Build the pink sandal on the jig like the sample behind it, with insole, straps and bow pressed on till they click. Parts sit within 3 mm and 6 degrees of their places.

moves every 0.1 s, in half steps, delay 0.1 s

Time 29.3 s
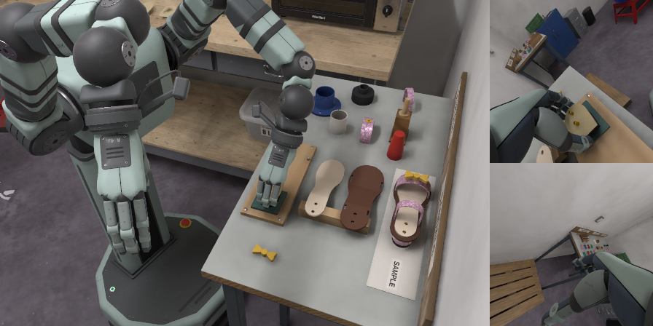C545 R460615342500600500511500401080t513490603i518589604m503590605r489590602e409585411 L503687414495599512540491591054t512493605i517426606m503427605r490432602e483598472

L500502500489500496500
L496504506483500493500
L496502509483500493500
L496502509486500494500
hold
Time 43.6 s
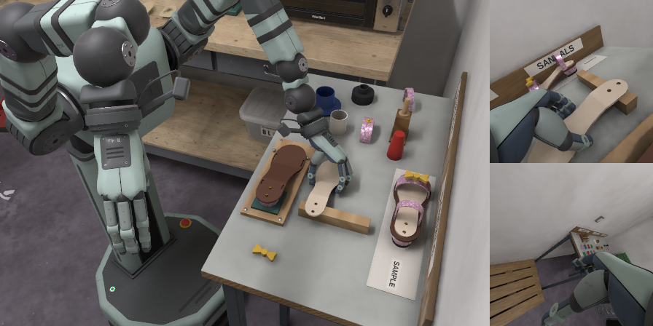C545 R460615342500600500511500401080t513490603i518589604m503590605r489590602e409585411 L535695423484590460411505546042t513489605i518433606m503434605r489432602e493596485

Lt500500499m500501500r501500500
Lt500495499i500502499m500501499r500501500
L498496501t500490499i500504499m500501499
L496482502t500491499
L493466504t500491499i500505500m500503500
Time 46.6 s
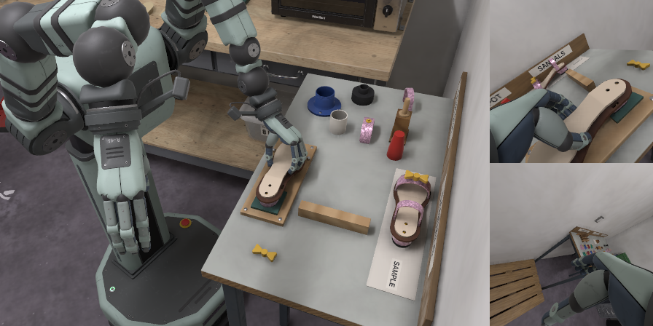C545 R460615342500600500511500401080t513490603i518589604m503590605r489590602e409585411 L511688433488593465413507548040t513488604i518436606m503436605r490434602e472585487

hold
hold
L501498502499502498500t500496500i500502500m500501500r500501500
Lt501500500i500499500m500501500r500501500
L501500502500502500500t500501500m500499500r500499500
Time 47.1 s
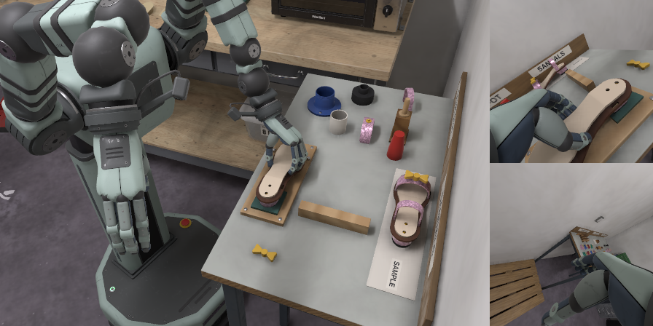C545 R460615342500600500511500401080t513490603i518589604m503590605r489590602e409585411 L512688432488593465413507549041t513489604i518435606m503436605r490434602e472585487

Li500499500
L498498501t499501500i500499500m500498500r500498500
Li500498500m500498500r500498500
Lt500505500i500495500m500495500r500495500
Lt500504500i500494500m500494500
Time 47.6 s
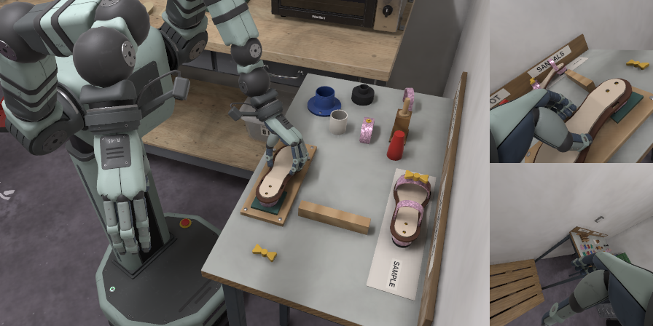C545 R460615342500600500511500401080t513490603i518589604m503590605r489590602e409585411 L512688432488593465413507550046t513492604i518432606m503433605r490431602e473585487

Lt500502500
Lm500498500
Lt500499500
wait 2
L498482501
L494464496502498499500
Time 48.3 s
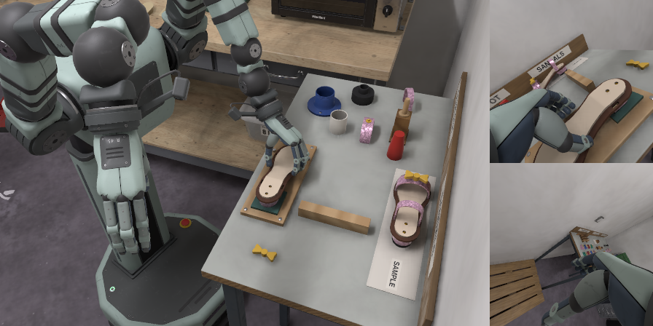C545 R460615342500600500511500401080t513490603i518589604m503590605r489590602e409585411 L512688432487593465413507550052t513493604i518428606m503428605r490428602e472584488

L477458480510496497500e449484510
L460462464516492496500e442488500
L448470450521490494500e444496486
L445482445524488495500e457506472
L447496448522488496500e475514463
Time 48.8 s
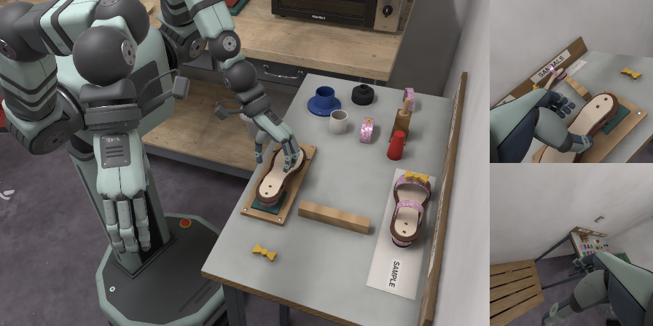C545 R459615342500600500511500401080t513490603i518589604m503590605r489590602e409585411 L503679424492597477411504545052t513493604i518428606m503428605r490428602e458582487

L453506454519490497500e491518460
L467514470513494498500e504518464
L484520486508498498500e511516472
L494520496e517512480
L498516501e521508487
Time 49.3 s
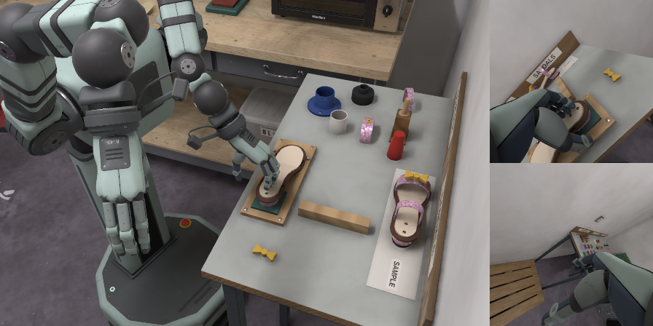C545 R460615342500600500511500401080t513490603i518589604m503590605r489590602e409585411 L494682415495599489408500539052t513493604i518428606m503428605r490428602e458586479

L499516503e521508489
L500518504e521510489
L498522505e525512487
L497526504e527512487
L497528504m499498502e525512487
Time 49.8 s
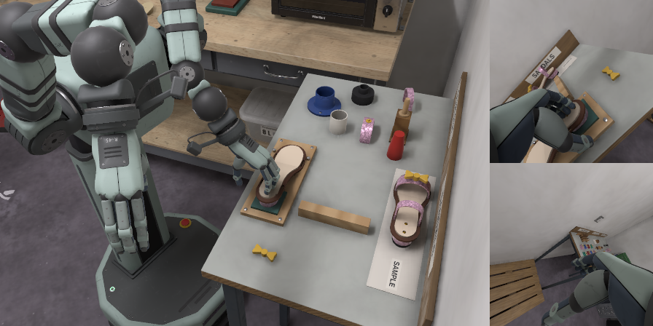C545 R459615342500600500511500401080t513490603i518589604m503590605r489590602e410585411 L494684415497599488408502539051t513493604i518428606m504430603r490428602e462587478

Li500501500m499497503e525512492
L496516506e527506500
L496504506m500496503e529500508
L498494505m500496503e531498513
L497484504m500496503e531498518
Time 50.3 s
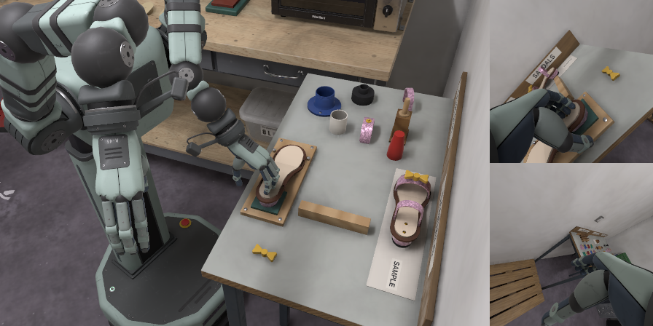C545 R460616342500600500511500401080t513490603i518589604m503590605r489590602e410585411 L494684415497599489408502539051t513493604i518429606m503429605r490428602e467587479

L497478504e527498518
L497478504m500501500e521496516
L497486504m500502498
L499494503m500502498
Lm500501499
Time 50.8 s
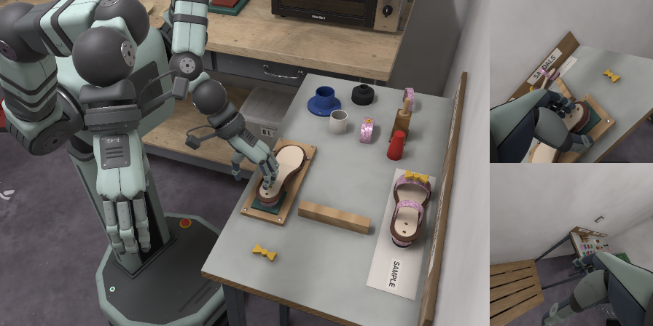C545 R460615342500600500511500401080t513490603i518589604m503590605r489590602e409585411 L494680415495599489408500539052t513493604i518429606m503428606r490428602e471587482

hold
hold
hold
L500500504
hold
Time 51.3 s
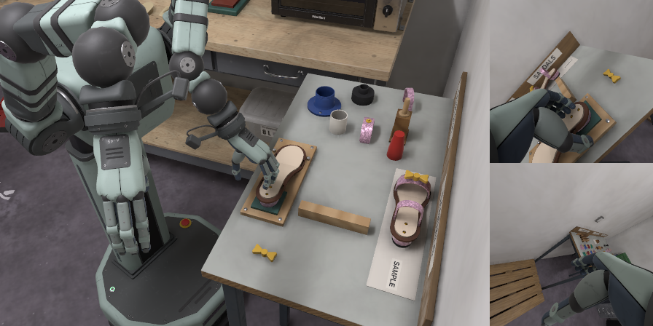C545 R460615342500600500511500401080t513490603i518589604m503590605r489590602e409585411 L494680415495599489408500539052t513493604i518429606m503428605r490428602e471587482

hold
hold
L506492508500504500500t500504500i500496500m500497500r500496500
L517486516500512500500t500507500i500492500m500493500r500493500
L538488532500524500500t500510500i500490500m500490500r500490500
L556496546502534499500t500511500i500489500m500489500r500490500
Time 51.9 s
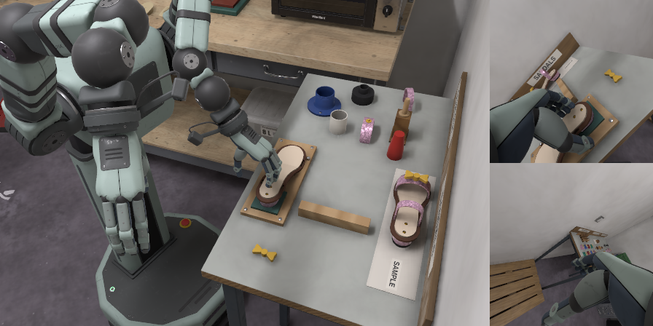C545 R459615342500600500511500401080t513490603i518589604m503590605r489590602e409585411 L497678417495599490411500545062t513498605i518423606m503423605r490423602e475585488

L571498556502542499500t500511499i500490499m500489500r500492500
L577500560502548499500r500493500
L580498563503550496500i500497499r500495500
L580500563503550496500
L580498561503550496500
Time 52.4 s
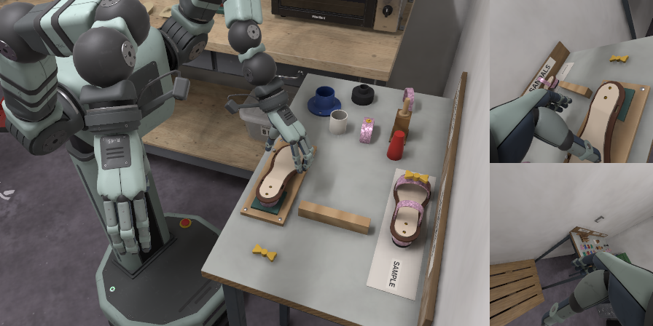C545 R460615342500600500511500401080t513490603i518589604m503590605r489590602e409585411 L517678432494600494435500576080t513510603i518412605m503411605r490410602e495590514

L580498561501550497500
L579498559500550496500
L581500560502550495500
L581502560502550495500
L579502559500550496500
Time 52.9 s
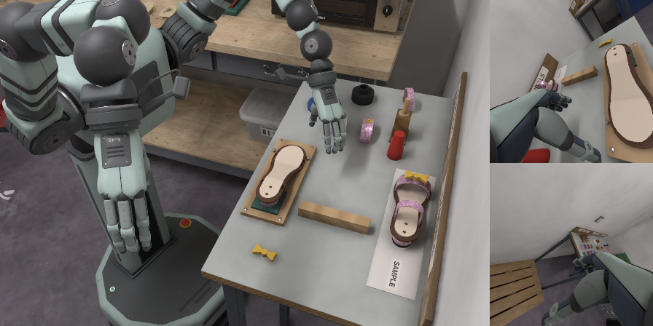C545 R460615343500600500511500401080t513490603i518589604m503590605r489590602e409585411 L540679449495600499475500597080t513510603i518412604m503411605r490410602e505600530

L580502561500550496500
L578502562500548496500
L570504555500544496500
L559506547500538496500
L544506534499528498500
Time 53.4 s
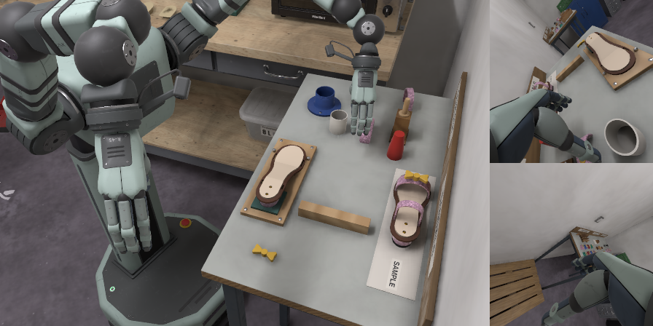C545 R460615343500600500511500401080t513490603i518589604m503590605r489590602e409585411 L561680465499600500519500598080t513510603i518411604m503411605r490410602e513609528

L530506523499518498500
L513504512
hold
L496496500500500500500
hold
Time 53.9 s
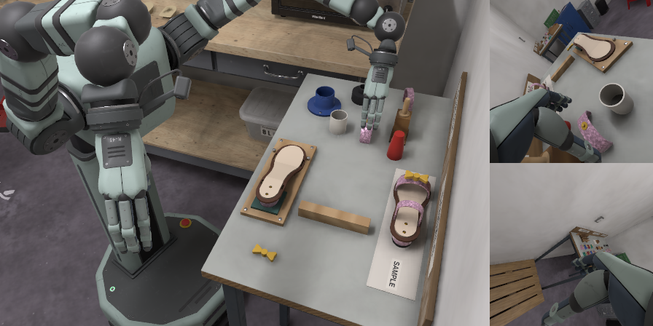C545 R460615343500600500511500401080t513490603i518589604m503590605r489590602e409585411 L566681469500600500530500596080t513510603i518411604m503411605r490410602e515613527

hold
hold
hold
L495498498
L494498496
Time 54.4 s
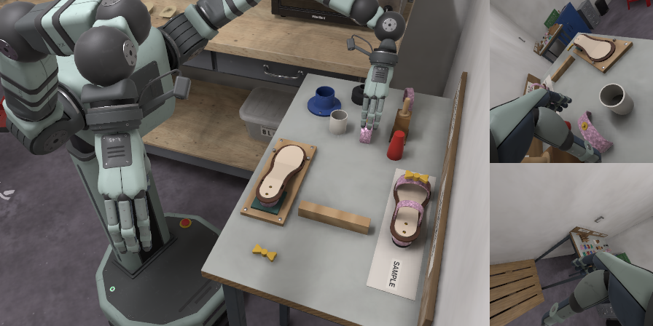C545 R460615343500600500511500401080t513490603i518589604m503590605r489590602e409585411 L566681469500600500530500595080t513510603i518411604m503411605r490410602e515613527

hold
hold
hold
L503512501502504499500
L507528501502506499500
L506542499
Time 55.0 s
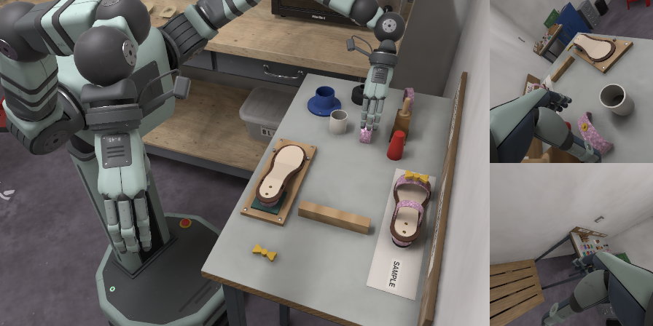C545 R460615343500600500511500401080t513490603i518589604m503590605r489590602e409585411 L567683469500600501531499595080t513510603i518411604m503411605r490410602e517615525

L502548499
L498542501
L496530502
hold
L496502500
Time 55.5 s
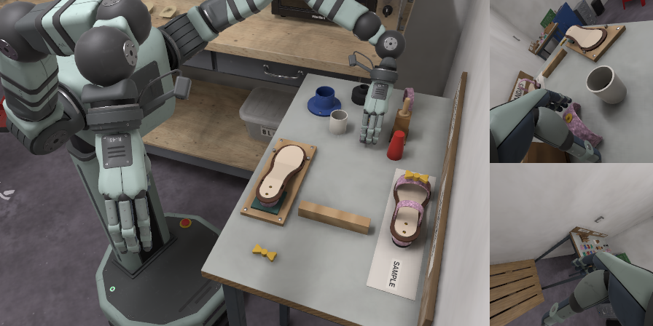C545 R460615343500600500511500401080t513490603i518589604m503590605r489590602e409585411 L568694469500600501532499595080t513510603i518411604m503411605r490410602e519619524

hold
hold
Lt500494501i500502501m500501500r500502500
Lt500491501i500505501m500505500r500505500
Lt500492501i500508501m500508500r500508500
Lt500494500i500509500m500510500r500510500
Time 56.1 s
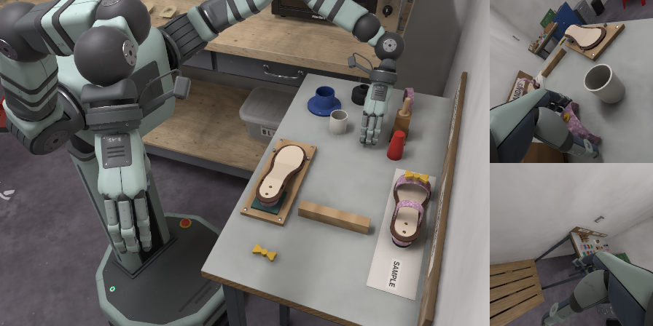C545 R460615343500600500511500401080t513490603i518589604m503590605r489590602e409585411 L568694469500600501532499595073t513502604i518417606m503415605r490415602e519619524

L497498499t500495500i500504500m500510500r500510500
Lt499500500i500498500m500505500r500505500
Lt500496501i500501500m500499500r500504500
Lt500488501i500506501m500501500
Lt501482501i500510501m500503500
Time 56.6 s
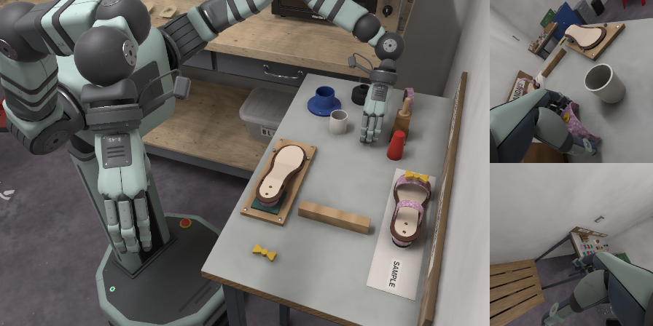C545 R460615343500600500511500401080t513490603i518589604m503590605r489590602e409585411 L568694469500600501532499595067t513500605i518421606m503420605r490425602e519619524

Lt501482500m500506500
L496496502t501484500i500510501
L496480500
L495458498
L483434493499490498500
L469424487500478500500
